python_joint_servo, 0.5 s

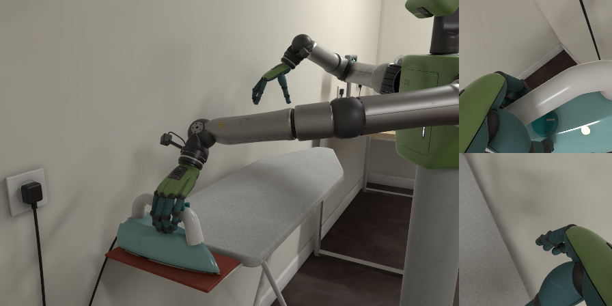R joints 102 84 -80 125 80 -79 40, 450 -357 1163, 0 0 -100, 100 2 0, 96, tips 15 -12 123, 21 106 124, 4 106 125, -13 107 122, -28 104 102. L joints 85 4 -100 26 59 -72 85, 790 198 958, 3 -1 -100, -60 -80 -1, 47, tips 15 -16 124, 21 -78 126, 4 -78 125, -13 -78 122, -27 -80 109. Camera 720 1071 1356, -8 -96 -26, -100 8 0
right.servo_j([1.777, 1.474, -1.389, 2.176, 1.399, -1.376, 0.696])
right.gripper.move(0.096)
right.move_thumb(0.015, -0.012, 0.123)
right.move_index(0.021, 0.106, 0.124)
right.move_middle(0.004, 0.106, 0.125)
right.move_ring(-0.013, 0.107, 0.122)
right.move_little(-0.028, 0.104, 0.102)
left.servo_j([1.477, 0.070, -1.753, 0.459, 1.034, -1.253, 1.486])
left.gripper.move(0.047)
left.move_thumb(0.015, -0.016, 0.124)
left.move_index(0.021, -0.078, 0.126)
left.move_middle(0.004, -0.078, 0.125)
left.move_ring(-0.013, -0.078, 0.122)
left.move_little(-0.027, -0.080, 0.109)

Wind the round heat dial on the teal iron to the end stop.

left.servo_j([1.474, 0.069, -1.754, 0.457, 1.033, -1.248, 1.485])
left.gripper.move(0.036)
left.move_thumb(0.015, -0.022, 0.124)
left.move_index(0.021, -0.071, 0.126)
left.move_middle(0.004, -0.075, 0.125)
left.move_ring(-0.013, -0.069, 0.122)
left.move_little(-0.027, -0.071, 0.109)
